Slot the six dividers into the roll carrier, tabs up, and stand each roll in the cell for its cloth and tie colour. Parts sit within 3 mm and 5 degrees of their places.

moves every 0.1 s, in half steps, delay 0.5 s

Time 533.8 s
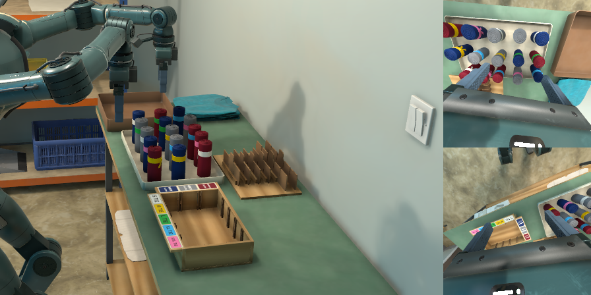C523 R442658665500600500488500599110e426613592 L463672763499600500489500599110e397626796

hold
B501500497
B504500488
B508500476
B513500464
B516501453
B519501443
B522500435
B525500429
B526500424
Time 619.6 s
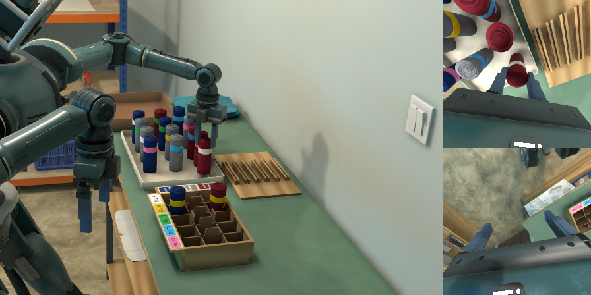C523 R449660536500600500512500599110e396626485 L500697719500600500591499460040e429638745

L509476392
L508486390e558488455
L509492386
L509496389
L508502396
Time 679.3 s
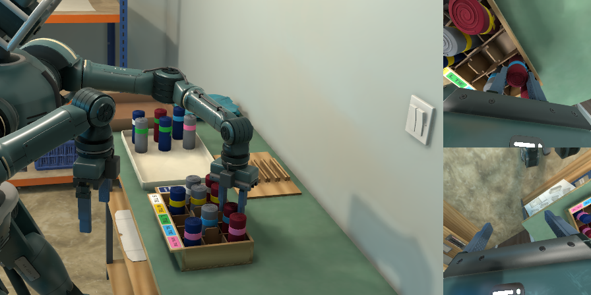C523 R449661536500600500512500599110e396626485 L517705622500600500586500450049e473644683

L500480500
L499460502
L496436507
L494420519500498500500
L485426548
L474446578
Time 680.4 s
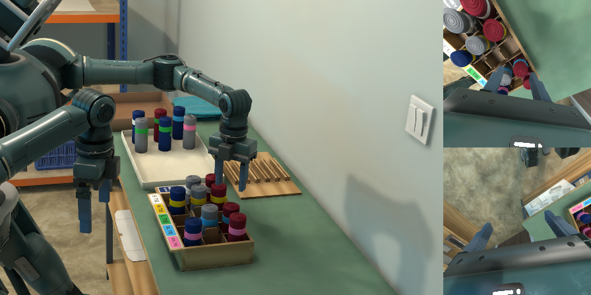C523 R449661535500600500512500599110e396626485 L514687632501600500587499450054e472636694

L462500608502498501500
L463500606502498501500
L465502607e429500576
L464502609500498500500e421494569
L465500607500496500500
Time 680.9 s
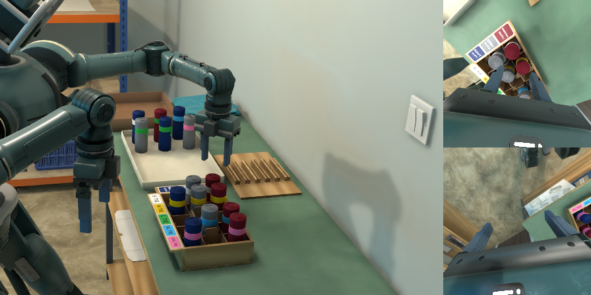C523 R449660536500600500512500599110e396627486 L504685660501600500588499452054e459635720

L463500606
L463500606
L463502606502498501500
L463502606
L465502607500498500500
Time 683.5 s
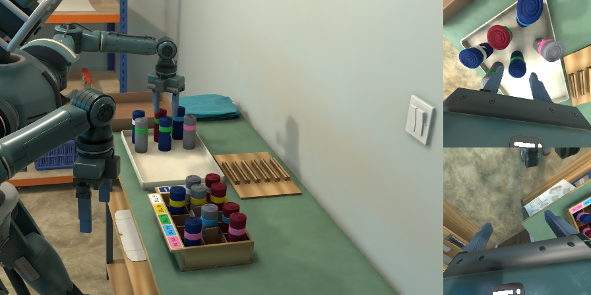C523 R449661536500600500512500599110e396626485 L466696766500600500591500459054e392635752

L500526500
L500516500
hold
hold
hold
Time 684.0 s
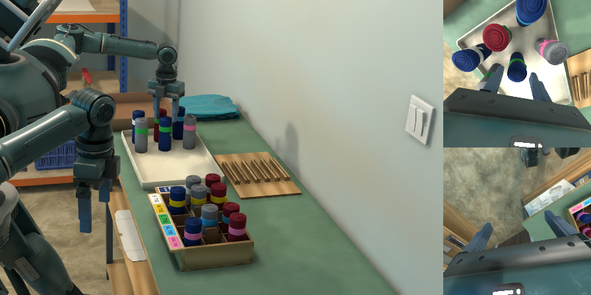C523 R449661536500600500512500599110e396626485 L466702766500600501591501459054e394635752

L500500500500500500478
hold
hold
hold
hold
hold
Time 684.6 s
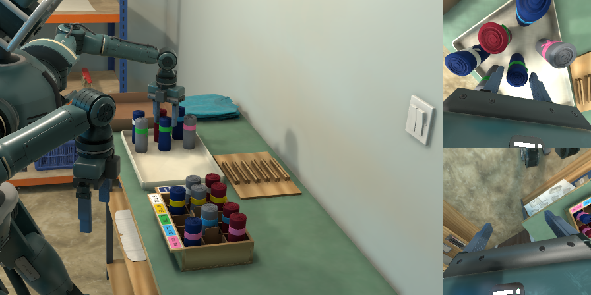C523 R449661536500600500512500599110e396626485 L466705766500600501591501459049e394635752

L500490500
L501472498
L503448487
L505424470
L505414449
L509420428
L511434411
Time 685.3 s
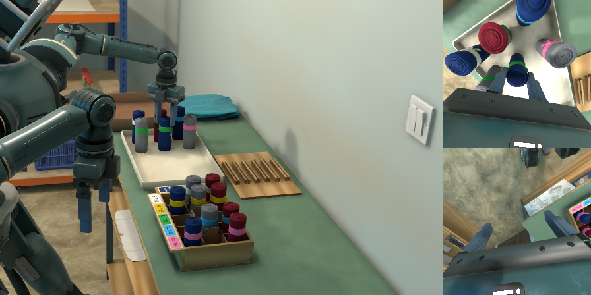C523 R449661536500600500512500599110e396626485 L466702765500600501591501459041e394635752

L514448401497500500500
L514458396
L515464391
L516472390
L515478388
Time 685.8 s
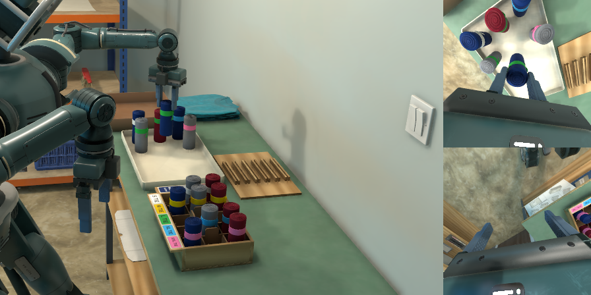C523 R448661536500600500512500599110e396626486 L468684753500600501591501459041e394635752

L515482388
L515484388
L516488387
Re500502500 L516492387e585490473
L515494386
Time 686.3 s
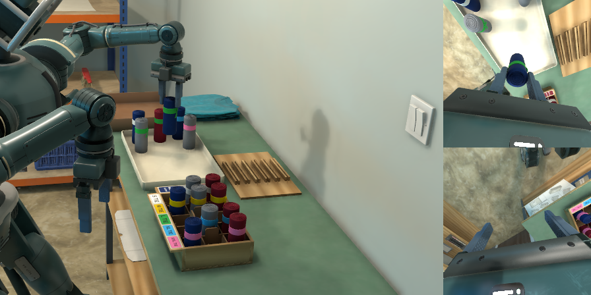C523 R449661536500600500512500599110e396626486 L473674722500600501591500459041e406635752

L516492387
L513496387499500502500
L513498387
L515500388e585490433
L516500387e581488425
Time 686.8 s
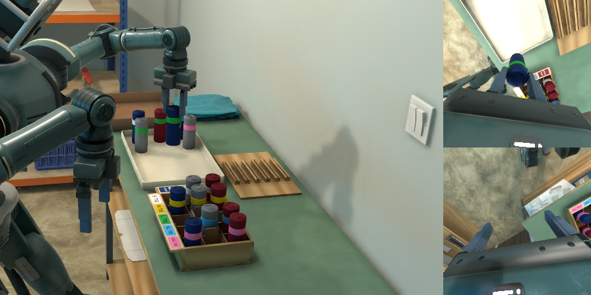C523 R449660536500600500512500599110e396626485 L477671693500600501591500459041e428633746

L515500386e575488420
L515502386e570488410
L515504388
L516504387
L514510401
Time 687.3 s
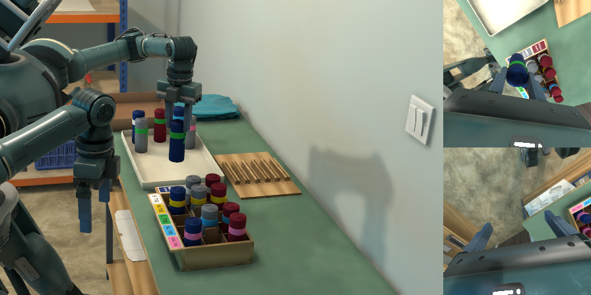C523 R449661536500600500512500599110e396626485 L481670666500600501591501459041e451631729

L510518424
L505536454
L503558481
L503562497500500500500
L502546501
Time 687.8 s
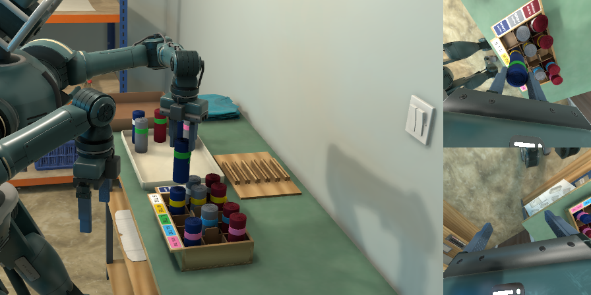C523 R449661536500600500512500599110e396626485 L486671636500600500591500459041e467629705

L500526500e499508504
L499514502e500502500
L500506503e500500500
L500502500e500500500
Le500500500
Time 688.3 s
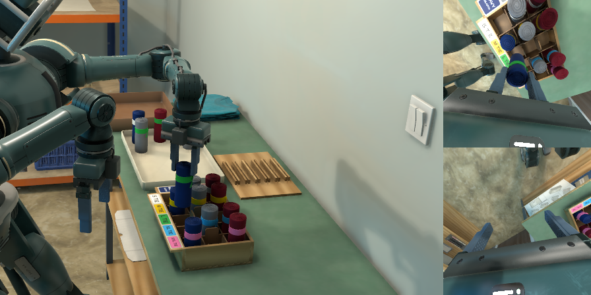C523 R449661536500600500512500599110e396626485 L487683628500600500591500459041e470636700

hold
hold
L499510502
L497526500
L497548500
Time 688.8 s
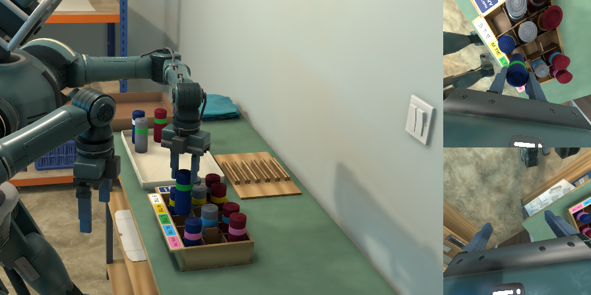C523 R448661536500600500512500599110e396626485 L487686628500600500591500459041e470636701

L500562500
L502566501
L502558501
L500542500
L500526500
L500512500
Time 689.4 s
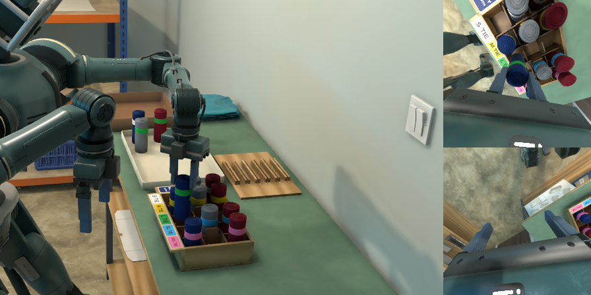C523 R449661536500600500512500599110e396626485 L486693628500600500591500459041e469641701

L500504500e501494498
hold
hold
L500504500500500500513
hold
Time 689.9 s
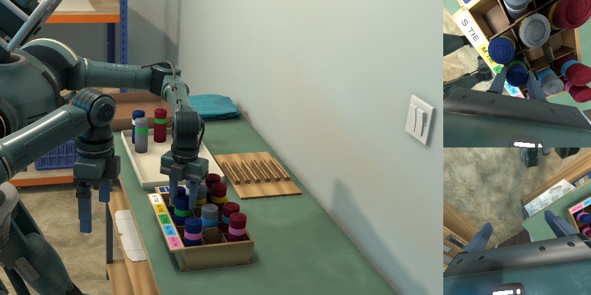C523 R448660536500600500512500599110e396626485 L487704628500600500591500459041e469645701

hold
hold
hold
hold
L500496500
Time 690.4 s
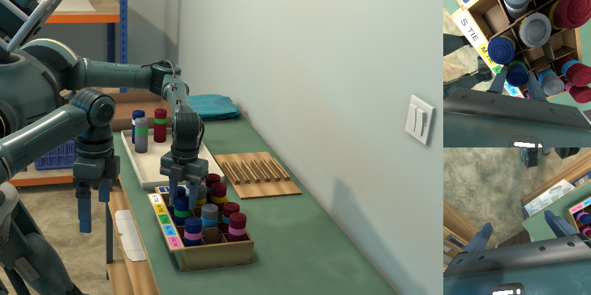C523 R449661536500600500512500599110e396626485 L487705628500600500591500459053e469645700

L500480500
L499458502
L496436510
L492424527
L484438561
L474462591
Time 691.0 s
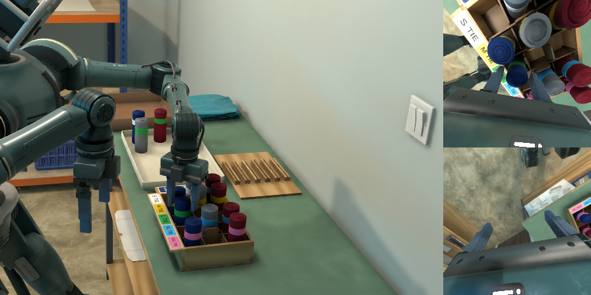C523 R449661536500600500512500599110e396626485 L487703628500600500591500459054e469644701

L469484608
L468494613e435490600
L468500613
L468500613
L468502613
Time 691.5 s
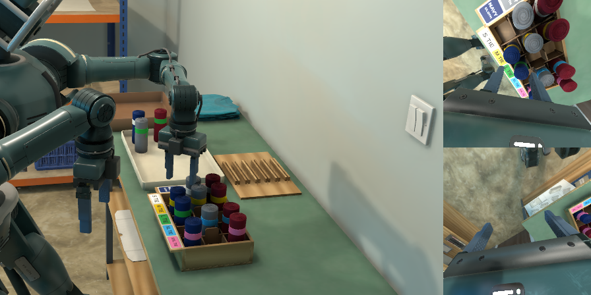C523 R449661535500600500512500599110e396626485 L483688640500600500591500459054e464638712

L468502613
L468500616
L470500614
L468500613500500500500
L468500613
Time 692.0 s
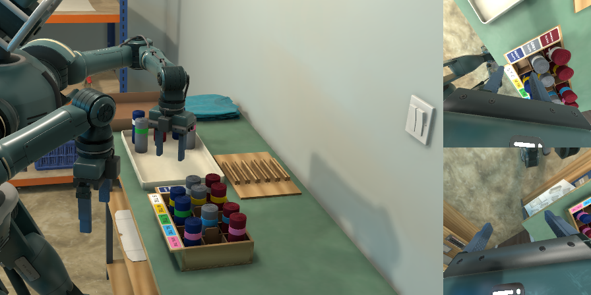C523 R449661536500600500512500599110e396626485 L473687672500600500591500459054e443637737

L467500614
L468502613
L470502614e400498506
L470504614e411502499
L467506614e417504494
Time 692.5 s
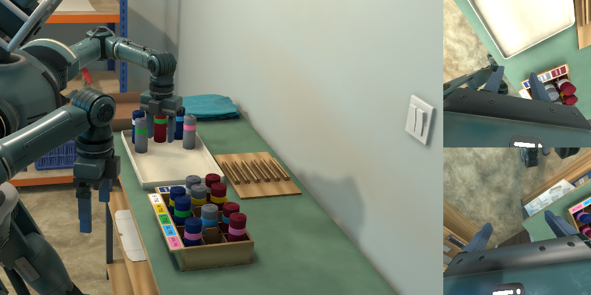C523 R449661536500600500512500599110e396626485 L465687699500600500591500459054e411636751

L468506613
L468510613
L468514610
L472520603
L476524588e476504495
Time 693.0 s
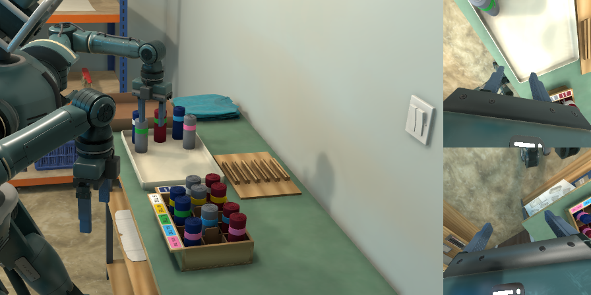C523 R449660536500600500512500599110e396626485 L457688729500600500591500459054e385635752

L484524558
L492522527
L498518509
L500512503501500498500
hold
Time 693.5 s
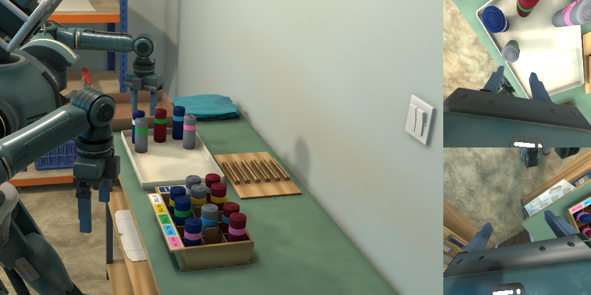C523 R448661536500600500512500599110e396626485 L448692756500600499591500459054e374634749

hold
hold
L501512498
L501526498
L501536498
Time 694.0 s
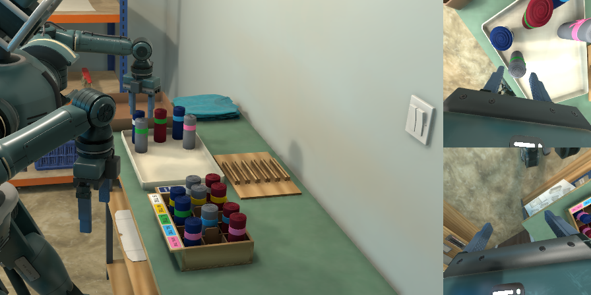C523 R449661536500600500512500599110e396626485 L447696760500600500591500459054e373635749

L500536500
L500526500
L500516500
hold
hold
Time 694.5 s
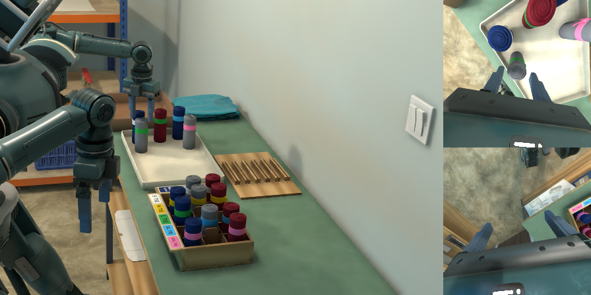C523 R449661536500600500512500599110e396626485 L448701759500600500591500459054e374635749

hold
L500500500500500500478
hold
hold
hold
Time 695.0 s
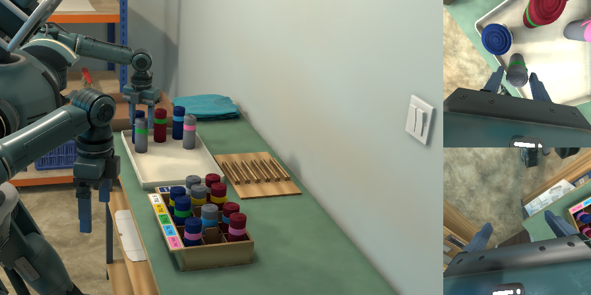C523 R449661536500600500512500599110e396626485 L447705759500600500591500459054e375635749

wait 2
L501490498
L501474498
L505448488
L511422472500502500500e500504500
L518414452e511506502
L527420433500502500500
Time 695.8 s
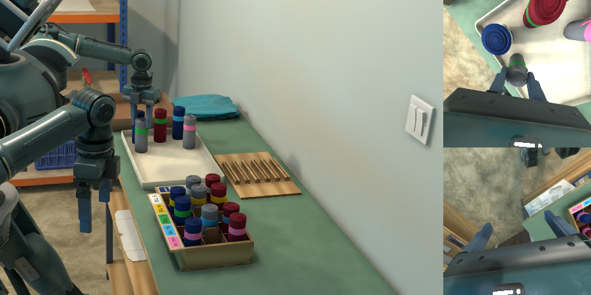C523 R449661536500600500512500599110e396626485 L448704759500600500591500459041e375634749

L533434417
L535446408499502502500
L537456402
L540464399499504502500
L541472398
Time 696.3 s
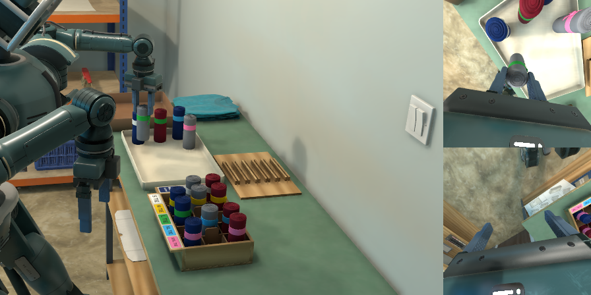C523 R449660536500600500512500599110e396626485 L451686750500600501591500458041e376635750

L541478395
L541482395498502499500
L541486395
L541488395500502500500
L542490394500502500500
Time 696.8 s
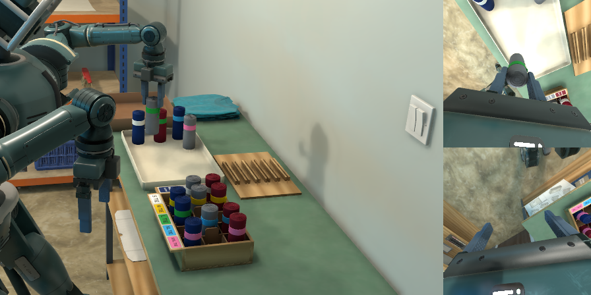C523 R449661536500600500512500599110e396626485 L462675725500600501590501456041e394634752

L542492394
Re500502500 L542494394498502499500e604492450
L542496394
L541496395500502500500
L541498395
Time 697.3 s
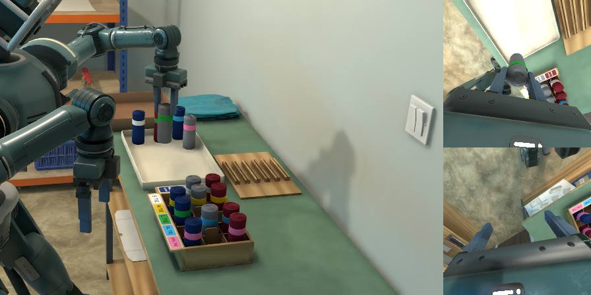C523 R449661536500600500512500599110e396626485 L472671700500600501589501454041e422635748

L541500395500502500500
L541502395498504499500
L541502395e566494412
L541502395e559490408
L541504395500502500500e551490404
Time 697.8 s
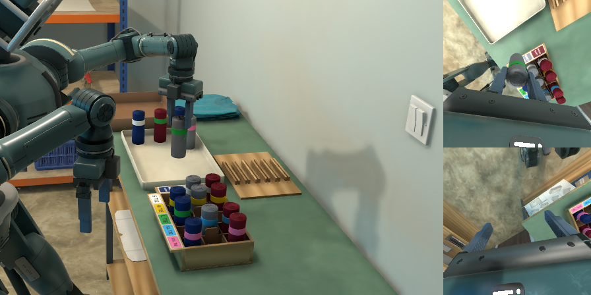C523 R449661536500600500512500599110e396626485 L483670672500600501588501453041e449633732

L536510407
L528518429498502499500
L518536458
L509558484498502499500
L503562497
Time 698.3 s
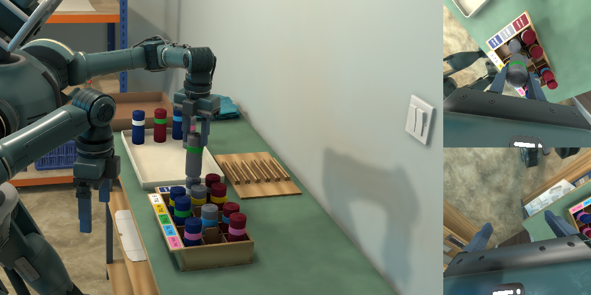C523 R449660536500600500512500599110e396626485 L494671645500600501587501451041e466632708

L499546502
L499526502
L500514500
hold
L500502500
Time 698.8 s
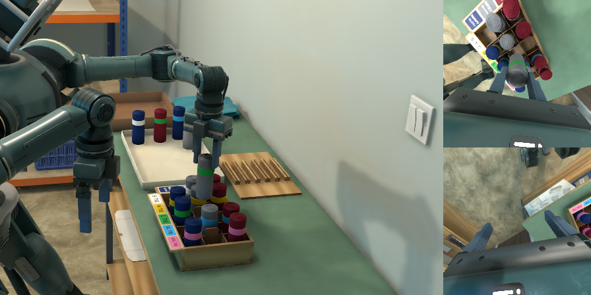C523 R449661536500600500512500599110e396626485 L500680631500600500587500450041e470637699

hold
hold
hold
L502510501
L500526503
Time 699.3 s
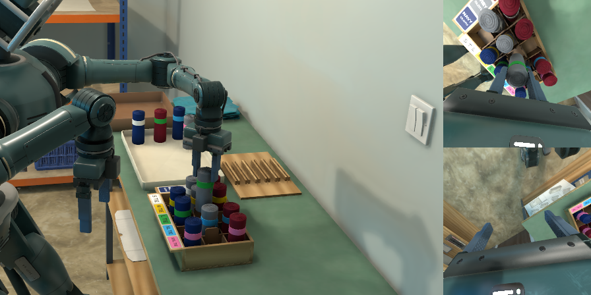C523 R449661536500600500512500599110e396626485 L500686631500600500586500450041e470639700

L500548503
L500564500e497522503
L500568500
L502560501
L500544500
L500528500
L500512500
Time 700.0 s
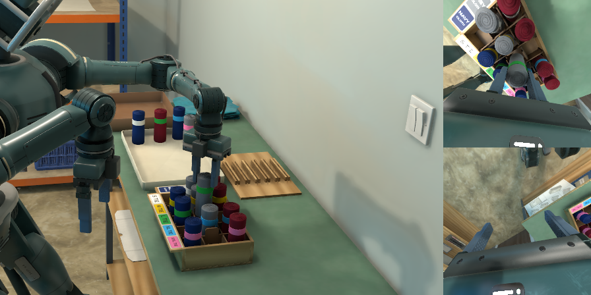C523 R449661536500600500512500599110e396626485 L500693632500600500586500450041e469643700

hold
hold
L502504501500500500513
hold
hold
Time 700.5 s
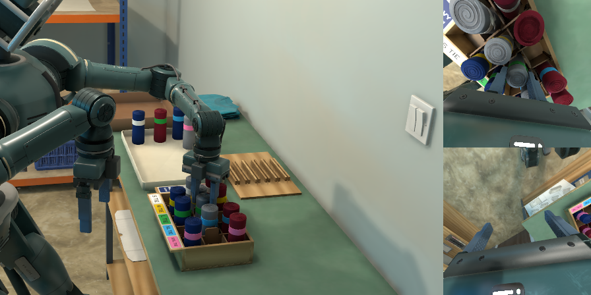C523 R448660536500600500512500599110e396626485 L500705632500600500586500450041e469647700

hold
hold
hold
L500496500
L498480499
